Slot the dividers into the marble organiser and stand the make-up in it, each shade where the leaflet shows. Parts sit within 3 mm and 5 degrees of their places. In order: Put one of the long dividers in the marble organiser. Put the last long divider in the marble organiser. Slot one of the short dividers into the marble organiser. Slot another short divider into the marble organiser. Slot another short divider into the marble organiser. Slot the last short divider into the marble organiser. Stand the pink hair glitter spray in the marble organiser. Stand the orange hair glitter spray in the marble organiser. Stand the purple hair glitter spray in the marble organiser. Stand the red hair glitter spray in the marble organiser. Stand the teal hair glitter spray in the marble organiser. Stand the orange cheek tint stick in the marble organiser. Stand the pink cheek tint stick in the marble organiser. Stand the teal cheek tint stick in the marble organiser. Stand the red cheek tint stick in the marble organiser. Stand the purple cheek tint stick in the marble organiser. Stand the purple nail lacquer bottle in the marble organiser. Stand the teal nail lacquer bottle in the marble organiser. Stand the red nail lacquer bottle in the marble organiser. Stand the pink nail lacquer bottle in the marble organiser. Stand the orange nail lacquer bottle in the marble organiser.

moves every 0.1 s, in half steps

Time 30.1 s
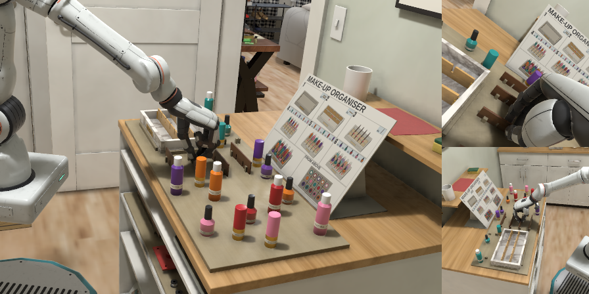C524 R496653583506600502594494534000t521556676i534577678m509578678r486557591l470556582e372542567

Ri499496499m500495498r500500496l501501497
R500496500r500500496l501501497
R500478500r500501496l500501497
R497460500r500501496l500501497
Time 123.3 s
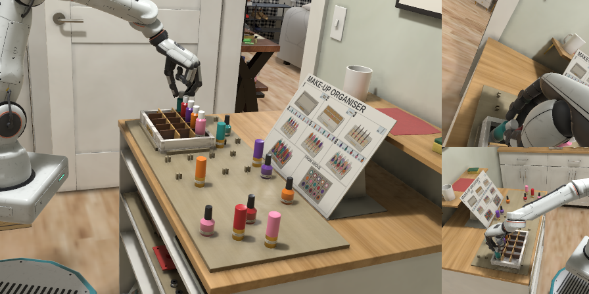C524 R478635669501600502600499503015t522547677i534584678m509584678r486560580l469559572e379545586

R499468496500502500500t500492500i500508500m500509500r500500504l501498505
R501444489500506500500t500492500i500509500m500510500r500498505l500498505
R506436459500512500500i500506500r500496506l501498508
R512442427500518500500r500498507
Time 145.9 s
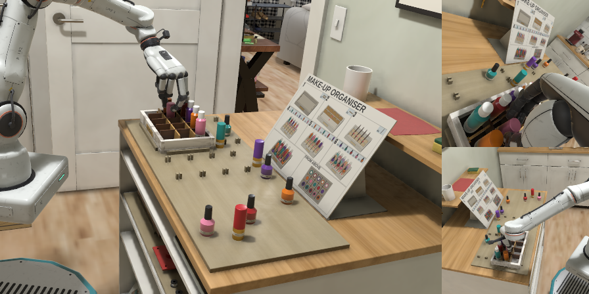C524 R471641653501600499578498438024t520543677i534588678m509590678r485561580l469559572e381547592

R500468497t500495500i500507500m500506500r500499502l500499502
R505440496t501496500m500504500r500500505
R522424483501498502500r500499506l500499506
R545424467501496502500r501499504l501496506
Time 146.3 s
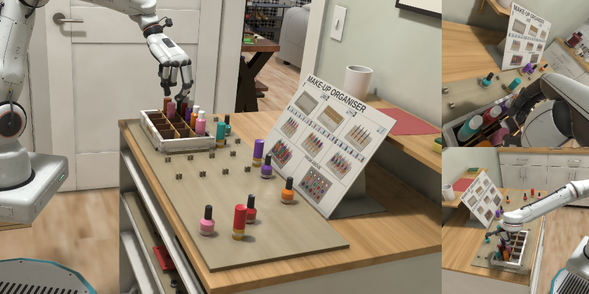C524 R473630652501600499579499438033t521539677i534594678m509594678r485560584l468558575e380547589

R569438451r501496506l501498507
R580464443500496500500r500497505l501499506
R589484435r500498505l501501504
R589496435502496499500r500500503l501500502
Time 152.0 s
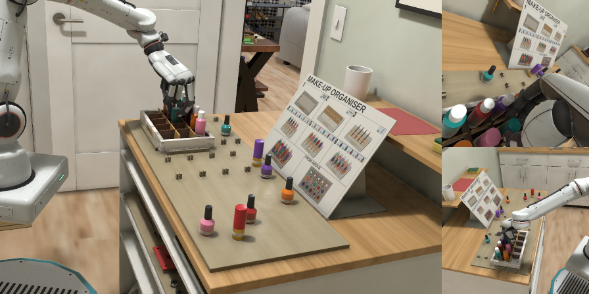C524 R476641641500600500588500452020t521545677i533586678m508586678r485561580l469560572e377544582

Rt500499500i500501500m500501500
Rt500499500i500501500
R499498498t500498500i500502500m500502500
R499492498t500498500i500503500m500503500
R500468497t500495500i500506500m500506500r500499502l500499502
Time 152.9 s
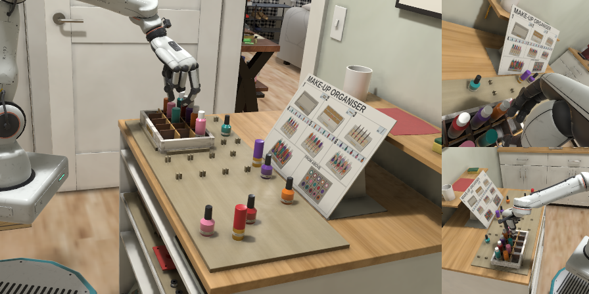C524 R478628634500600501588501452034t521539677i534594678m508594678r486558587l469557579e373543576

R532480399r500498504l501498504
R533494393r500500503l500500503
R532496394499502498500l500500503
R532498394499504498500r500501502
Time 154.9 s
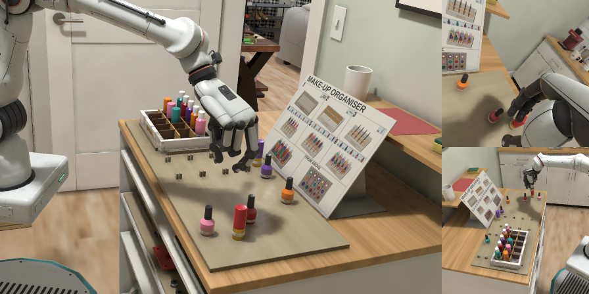C524 R517626517499600500584501445034t521538677i534594678m509594678r486557594l470556585e388546560

R532512399499502498500
R529526407
R524540420498502497500
R515546451
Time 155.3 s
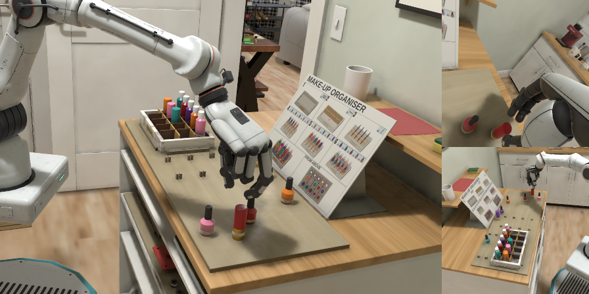C524 R523632498499600501583501445034t521538677i534594678m509594678r486557594l470556585e398551552

R507544477498502497500
R501526494
hold
R500498503
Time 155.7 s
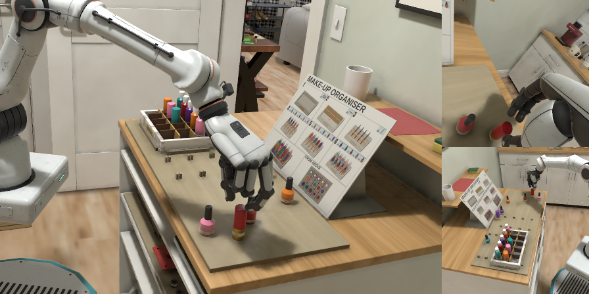C524 R524637496500600500583500444034t521538677i534594678m509594678r486557594l470556585e400552550

hold
hold
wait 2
R497498502
hold
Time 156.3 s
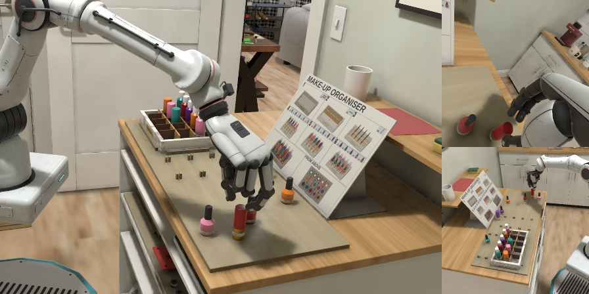C524 R524637497500600500583500444034t521538677i534594678m509594678r486557594l470556585e400552550

hold
hold
R498514501t501506500i500495500m500495500
R498528501
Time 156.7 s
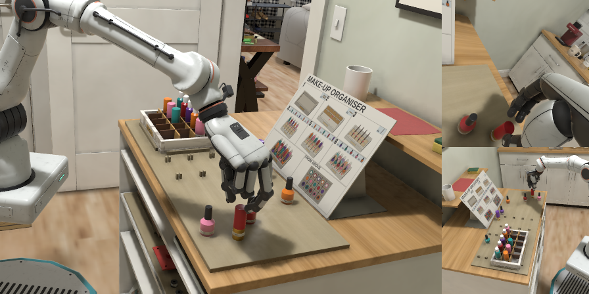C524 R524640497500600500583500444028t521542677i534591678m509592678r486557594l470556585e401552550

R500532500t500506500i500495500m500495500
R497522500t500505500i500495500m500495500
R497514500t500505500i500495500m500495500
Rt500502499i500499500m500499500
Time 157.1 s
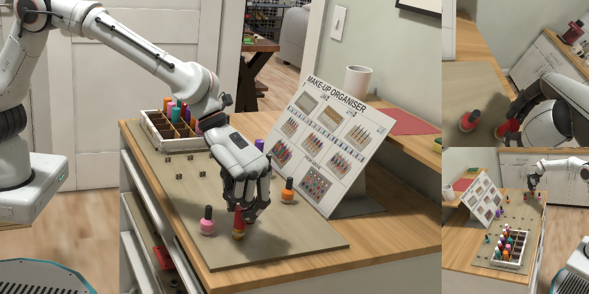C524 R524644497500600500583500444021t521545678i534586678m509587678r486557594l470556585e402553550

R498502501t501507498i499498499m500499499r500500498l501500498
Rt501512496i499496498m499497498r500500496l501500496
Rt501514496i499495498m499495498r500500496
R497496500t501512496i499494498r500500496l501501496
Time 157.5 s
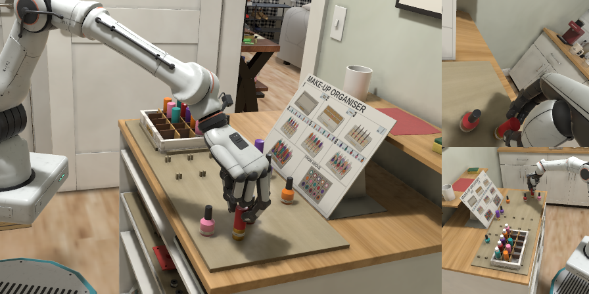C524 R524644497500600500583500444019t521547676i534587678m508587678r486557590l470556581e402553550

R497472500t501512497i499493498m500494498r500500496l501501496
R497440500r499500496
R496412505r499501496l500501497
R494402515r500501496l500501497
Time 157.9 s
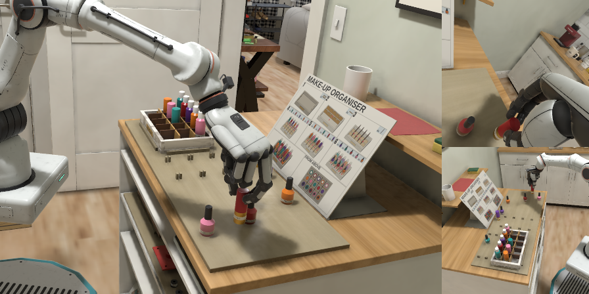C524 R524630498500600500583499444019t521547676i534587678m509587678r486557585l470557577e399552551

R486408541500502500500
R477426568r500501497l500501497
R472456591
R468480601r499502498l500501498
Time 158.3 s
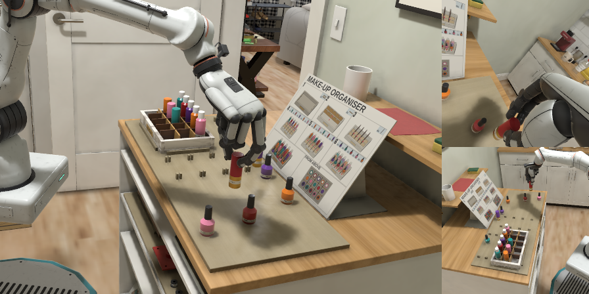C524 R520618510501600499582499443019t521547676i534587678m509587678r486558581l469559573e391547557

R466494605501502502500
R464498604
R464500607r500502499
R465500608501500502500
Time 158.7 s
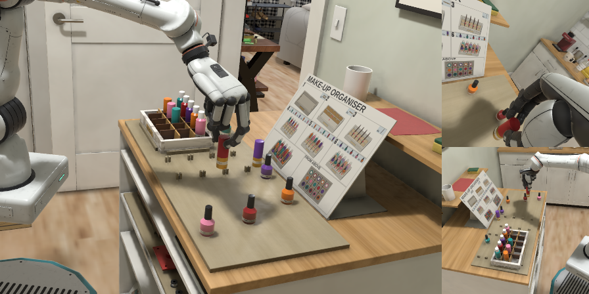C524 R511617536501600499581498442019t521547676i534587678m509587678r486560580l469559573e380544564

R466498605501502502500
R466500605
R466500605
R466500605501500502500
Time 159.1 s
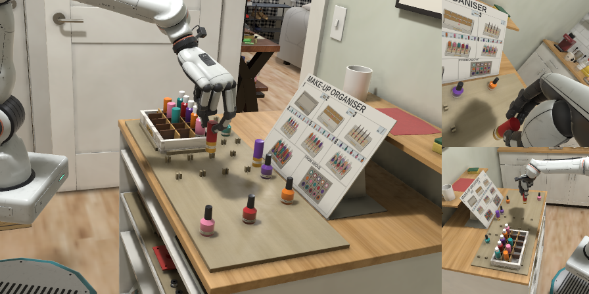C524 R505617555502600498581498441019t521547676i534587678m509587678r486561580l469559572e371542567

R464500607501502502500
R464500607
R466500605
R466502605
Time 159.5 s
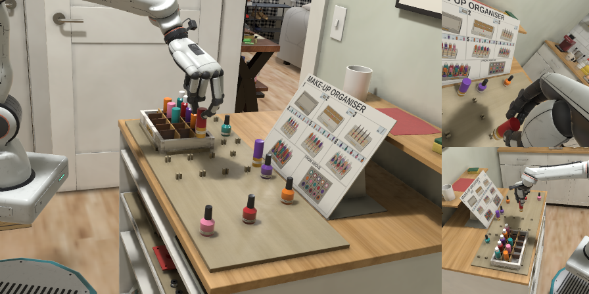C524 R497617578502600498580497440019t521547676i534587678m509587678r486561580l469559572e367542568

R466502605503502500500
R466500605
R464502607
R466502605502500503500
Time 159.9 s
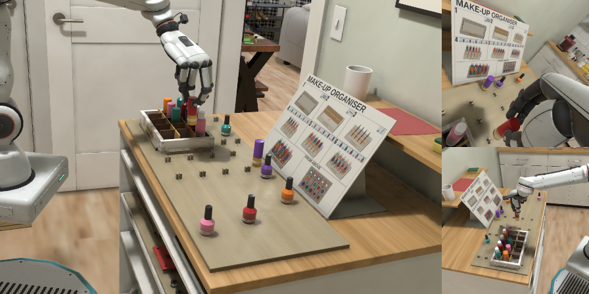C524 R490617602503600498579496439019t521547676i534587678m509587678r486561580l469559572e368542570

R466504603
R468510601501502502500
R470526592
R473542579
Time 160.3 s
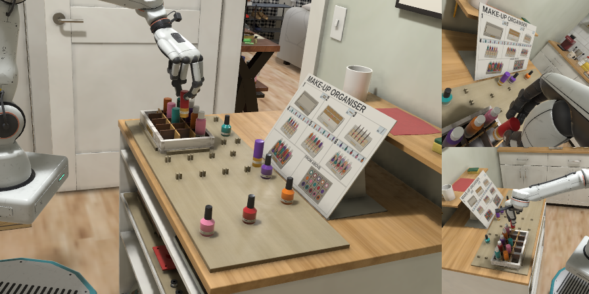C524 R482621625503600498578496438019t521547676i534587678m509587678r486561580l469559572e373543576

R483550549
R492546519
R497526502
hold
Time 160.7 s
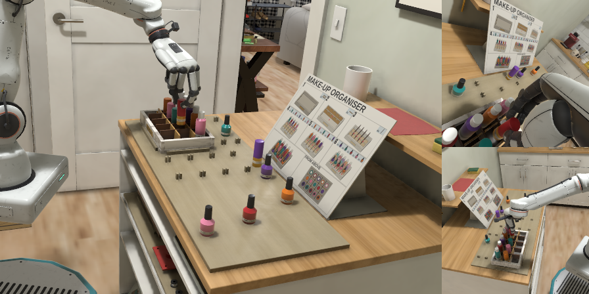C524 R480629630502600498578497438019t521547676i534587678m509587678r486561580l469559572e375544579

hold
hold
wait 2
R498500497
R499500496
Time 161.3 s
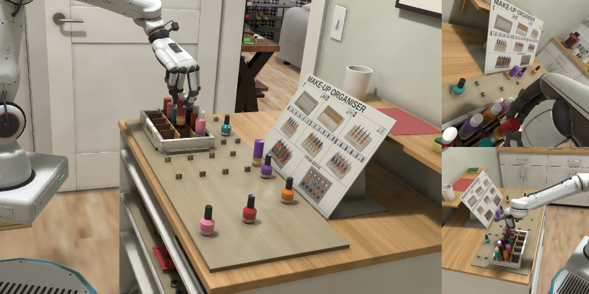C524 R480629630502600499578497438019t521547676i534587678m509587678r486561580l469559572e375544579

hold
hold
hold
R499508498501500502500
R497518500
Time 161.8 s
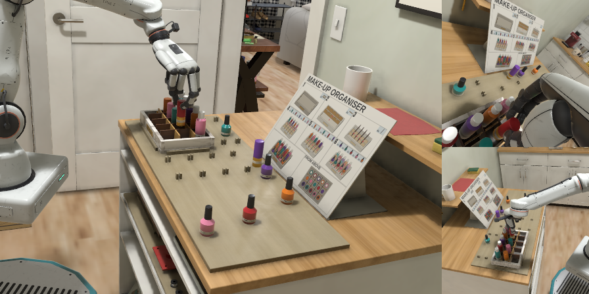C524 R480629630502600499578498438019t521547676i534587678m509587678r486561580l469559572e375544579

R498530497
R498538497
R499536498
R499530498
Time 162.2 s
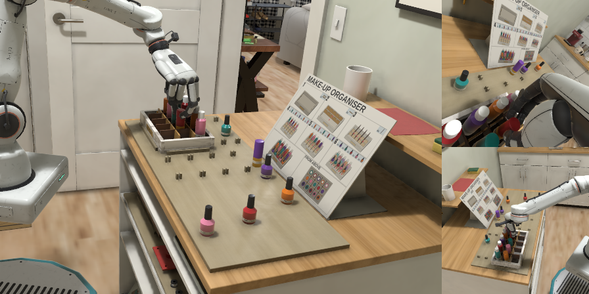C524 R480638630501600499578498438019t521547676i534587678m509587678r486561580l469559572e377544580

R499520498
R499512498
hold
hold
hold
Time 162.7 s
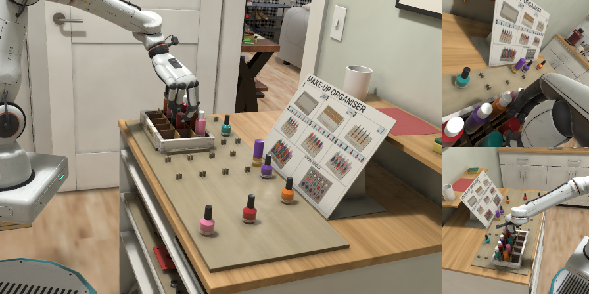C524 R480641630502600499578498438019t521547676i534587678m509587678r486561580l469559572e378544581

R499500498t500509498i499495499m500496498
Rt500503499i500498499m500498499
Rt500499500i500501500m500501500
Rt500499500i500502500m500501500
Rt500499500i500502500m500502500
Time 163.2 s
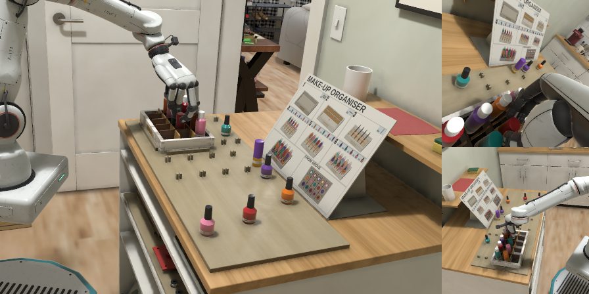C524 R480641630502600499578498438022t521545677i534589678m509589678r486561580l469559572e378544581

R499494498t500498500i500502500m500503500
R499472498t500494500i500505500m500506500r500499502l500499502
R502446496m500504500r500498506
R516432488501504502500r500498505l501497507
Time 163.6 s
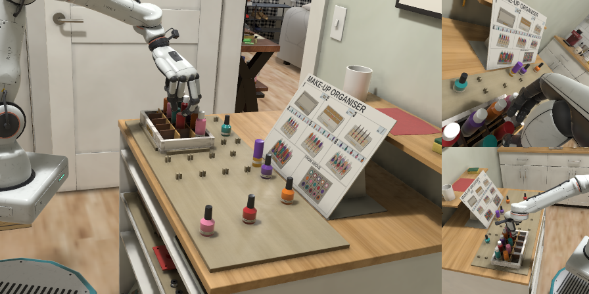C524 R481633629502600499578498438033t521539677i534593678m509594678r486559584l469558575e376544580

R536432477501508502500r500498509l501498504
R561458465500512500500l500499503
R580486453498516501500r500499506l500500502
R586500448498518501500
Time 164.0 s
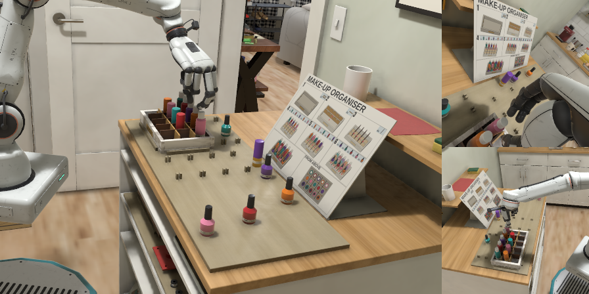C524 R493626623500600499573499431034t521539677i534594678m509594678r486557592l469556579e383546582

R589500445500518500500r500500502l501500502
R588498444500518497500l501500502
R587498445500518497500l500500502
R586500448500518497500l500500503
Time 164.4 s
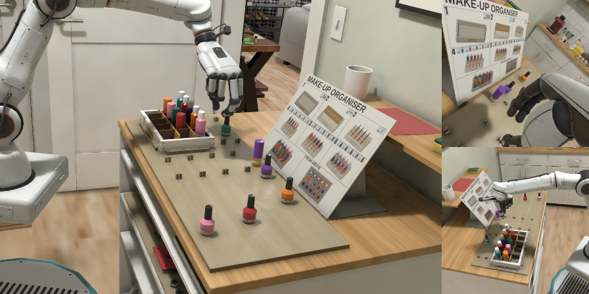C524 R515625610499600500561501421034t521539677i534594678m509594678r486557594l469556582e397551586

R586502448499518498500
R588506447499518498500
R585512446500518497500
R574526452500516497500
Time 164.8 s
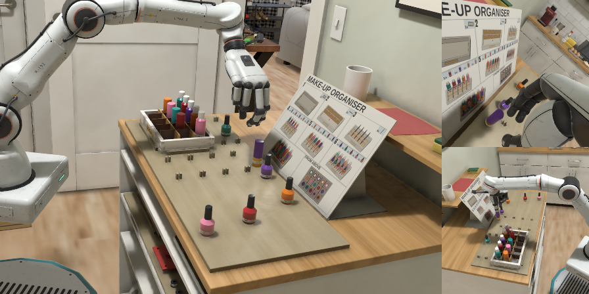C524 R532627601499600500551501414034t521539677i534594678m509594678r486557594l469556584e415563588

R562538462500512497500
R538544478499508496500
R516540488499506496500
R502520496i499500500
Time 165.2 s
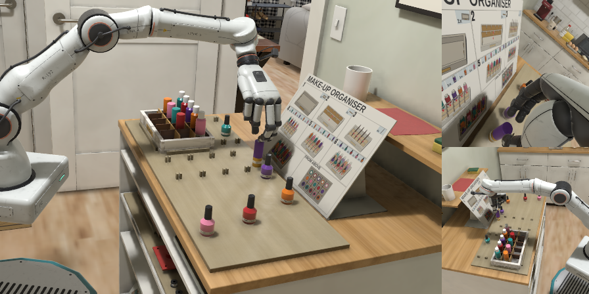C524 R542637595500600500544500410034t521539677i534594678m509594678r486557594l469556584e425571588

R499504498
R497498500
R497498500500500500500
hold
hold
